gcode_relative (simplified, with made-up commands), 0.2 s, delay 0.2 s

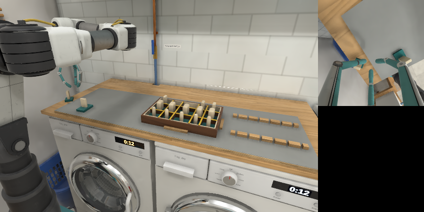R 441 126 103, -1 0 -100, -87 -49 1, 33, tips 0 -23 199, 20 11 199, -20 12 199. Base. Camera -274 -678 427, 83 36 -43, 39 -92 -2

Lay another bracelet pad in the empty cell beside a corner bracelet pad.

G91 G1 X1.2 Y8.4 Z-7.8 A-0.2 B0.1 C1.1 S33.0
